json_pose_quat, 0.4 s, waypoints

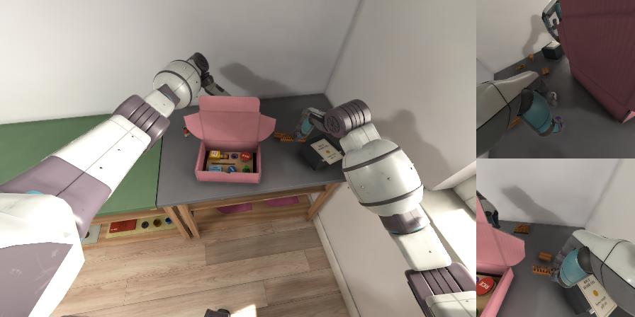R 700 -68 146, 0 33 -95, 100 -1 -1, 0, tips 22 48 153, 25 70 155, 9 56 79. L 794 267 67, -26 -2 -97, -11 99 1, 21, tips 22 -29 153, 22 -87 155, 9 -54 93. Base. Camera 115 18 710, 59 15 -79, 25 -97 0
{"right": {"position": [0.700, -0.068, 0.146], "rotation": [0.118, -0.702, -0.693, -0.116], "gripper": 0.000, "thumb": [0.022, 0.048, 0.153], "index": [0.025, 0.070, 0.155], "middle": [0.009, 0.056, 0.079]}, "left": {"position": [0.794, 0.267, 0.067], "rotation": [0.131, 0.053, -0.990, 0.003], "gripper": 0.021, "thumb": [0.022, -0.029, 0.153], "index": [0.022, -0.087, 0.155], "middle": [0.009, -0.054, 0.093]}, "base": [0.000, 0.000, 0.000]}

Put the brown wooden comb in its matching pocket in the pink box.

{"right": {"position": [0.624, -0.035, 0.168], "rotation": [0.119, -0.698, -0.697, -0.116], "thumb": [0.022, 0.056, 0.150], "index": [0.026, 0.061, 0.152], "middle": [0.009, 0.055, 0.079]}, "left": {"position": [0.795, 0.268, 0.067], "rotation": [0.131, 0.053, -0.990, 0.002], "thumb": [0.021, -0.029, 0.153], "index": [0.022, -0.086, 0.155]}}
